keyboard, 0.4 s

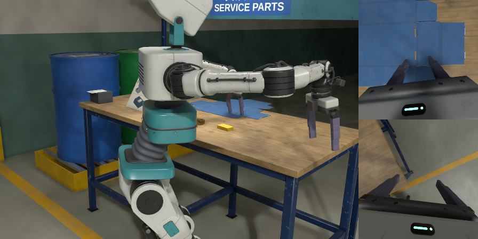R 519 410 1239, 17 98 3, 21 0 -98, 128. L 344 523 2118, 21 94 27, 79 0 -62, 69. Base. Camera 542, 0 26 96, 100 -1 0

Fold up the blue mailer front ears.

L> d29 s70 e3
